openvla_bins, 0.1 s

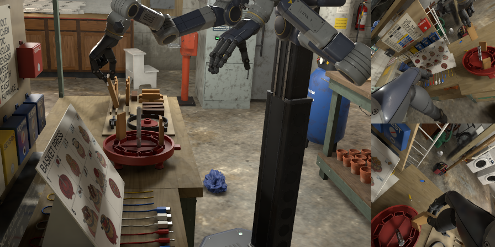R -256 -154 1345, 20 87 46, -97 23 -1, 5, tips 15 36 124, 24 55 126, 6 57 125, -10 43 56, -22 42 51. L 126 -161 1165, -4 94 34, 90 -11 42, 96, tips 15 12 123, 21 -106 124, 4 -106 125, -13 -107 122, -28 -104 102. Base. Camera 621, 4 -94 -34

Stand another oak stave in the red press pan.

127 146 132 128 128 128 0 128 128 128 128 128 128 128 128 128 128 128 128 128 128 128 128 128 128 128 128 128 255 128 128 128 128 128 128 128 128 128 128 128 128 128 128 128 128 128 128
